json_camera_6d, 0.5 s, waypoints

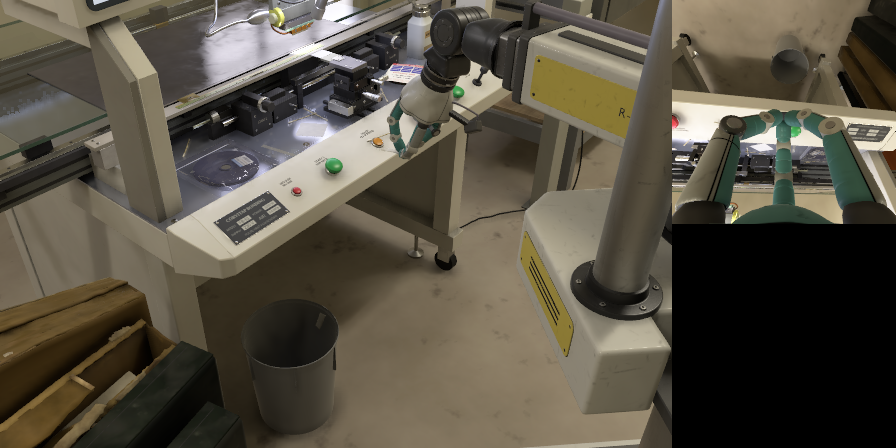R 123 -135 1200, -27 65 71, -87 15 -46, 2, tips 0 -11 145, 8 5 145, -7 3 144. Camera 1432, -3 -82 -58
{"arm": {"position": [0.123, -0.135, 1.200], "rotation": [0.404, 0.749, -0.525, -0.874, 0.146, -0.463], "gripper": 0.002, "thumb": [0.000, -0.011, 0.145], "index": [0.008, 0.005, 0.145], "middle": [-0.007, 0.003, 0.144]}}

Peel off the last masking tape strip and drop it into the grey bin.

{"arm": {"position": [0.144, -0.128, 1.196], "rotation": [0.423, 0.714, -0.558, -0.878, 0.170, -0.447], "gripper": 0.000, "thumb": [0.000, -0.009, 0.145], "index": [0.006, 0.004, 0.144], "middle": [-0.006, 0.003, 0.144]}}
